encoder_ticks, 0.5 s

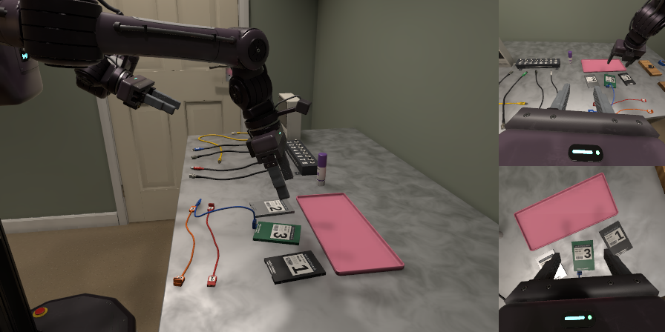R joints 84 47 -91 67 -69 -17 -43, 644 -378 128, 30 -17 -94, -49 -87 0, 84. L joints 65 19 -102 122 39 -83 -128, 452 -105 249, 84 -32 -44, -36 -93 0, 45. Torso joints 759. Camera 378 -972 432, 28 88 -38, 95 -31 -1
3000,2579,1009,2810,1262,1854,1559,84,2788,2267,889,3438,2496,1108,588,45,759

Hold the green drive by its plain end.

3017,2586,1018,2828,1232,1854,1571,84,2788,2267,889,3437,2496,1108,588,45,759
